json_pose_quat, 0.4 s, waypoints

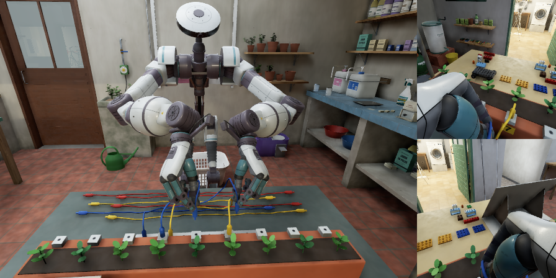R 988 -32 219, 27 39 -88, 77 -64 -5, 0, tips 20 49 154, 24 70 156, 9 55 89. L 924 112 177, 27 -43 -86, -77 -63 7, 0, tips 20 -49 154, 25 -70 156, 9 -54 89. Base. Camera 1457 -15 602, -92 5 -39, 5 100 0
{"right": {"position": [0.988, -0.032, 0.219], "rotation": [0.124, -0.880, -0.405, -0.213], "gripper": 0.000, "thumb": [0.020, 0.049, 0.154], "index": [0.024, 0.070, 0.156], "middle": [0.009, 0.055, 0.089]}, "left": {"position": [0.924, 0.112, 0.177], "rotation": [0.142, 0.876, -0.404, 0.222], "gripper": 0.000, "thumb": [0.020, -0.049, 0.154], "index": [0.025, -0.070, 0.156], "middle": [0.009, -0.054, 0.089]}, "base": [0.000, 0.000, 0.000]}

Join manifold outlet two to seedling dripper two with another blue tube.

{"right": {"position": [0.999, -0.030, 0.181], "rotation": [0.127, -0.883, -0.405, -0.202], "thumb": [0.022, 0.057, 0.152], "index": [0.025, 0.061, 0.153]}, "left": {"position": [0.933, 0.109, 0.107], "rotation": [0.143, 0.879, -0.403, 0.211], "thumb": [0.022, -0.057, 0.152], "index": [0.026, -0.061, 0.153]}}
